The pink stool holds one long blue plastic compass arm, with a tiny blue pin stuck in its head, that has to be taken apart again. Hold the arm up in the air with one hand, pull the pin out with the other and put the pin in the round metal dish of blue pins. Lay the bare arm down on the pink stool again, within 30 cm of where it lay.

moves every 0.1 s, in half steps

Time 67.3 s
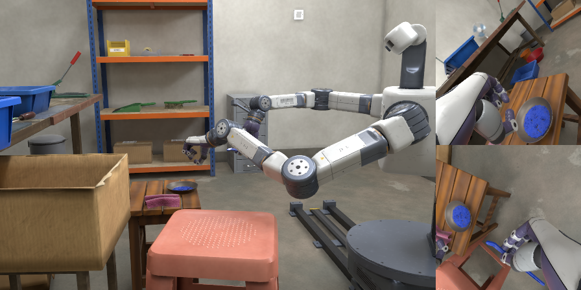C512 R517583634470542415479584549000t515540625i521555626m504554625r487551622l472551609e612541698 L474588608461590518566541437004t518467607i518439608m506456574r490460566l479462559e554580522

L582438460
L580442461
L569452466
L556464472
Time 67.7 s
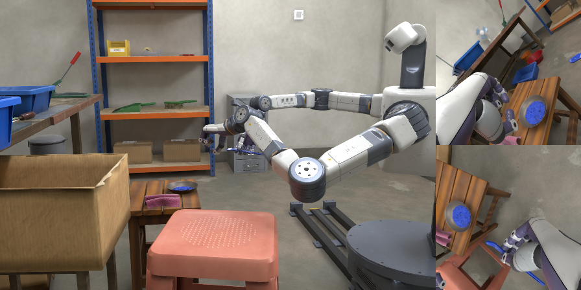C512 R517583634470542415479584549000t515540625i521555626m504554625r487551622l472551609e612541698 L489576601461590518566541437004t518467607i518439608m506456574r490460566l479462559e556578510

L532480485
hold
hold
hold
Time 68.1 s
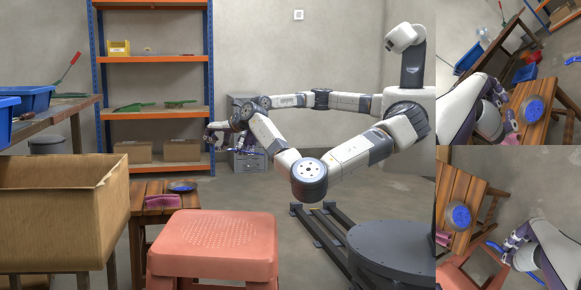C512 R517583634470542415479584549000t515540625i521555626m504554625r487551622l472551609e612541698 L492575600462591518566541437004t518467607i518439608m506456574r490460566l479462559e557578508

hold
hold
hold
Ri499490496r501497498
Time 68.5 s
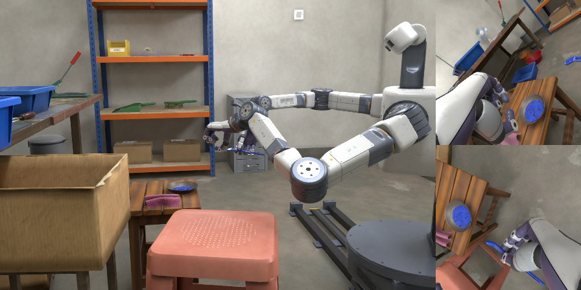C512 R517583634469542415479584549000t515540625i521555626m504554625r487551622l472551609e612541698 L492575600462591518566540437004t518467607i518439608m506456574r490460566l479462559e557578508

hold
hold
Rr500499499
hold
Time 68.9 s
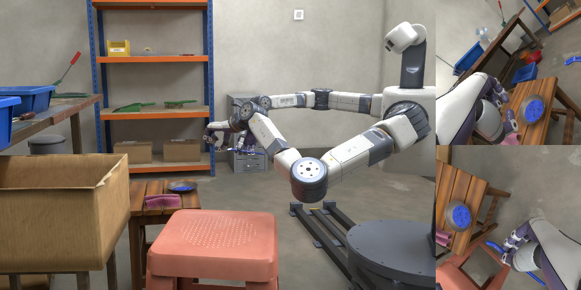C512 R517583634470542415479584549000t515539625i521555626m504554625r488550621l472551609e612541698 L492575600462591518566540437004t518467607i518439608m506456574r490460566l479462559e557578508

hold
hold
hold
hold
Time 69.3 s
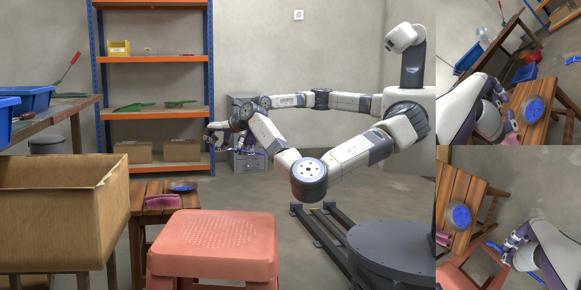C512 R517583634470542415479584549000t515539625i521555626m504554625r487551621l472551609e612541698 L492575600462591518566540437004t518467607i518439608m506456574r490460566l479462559e557578508

hold
hold
hold
hold
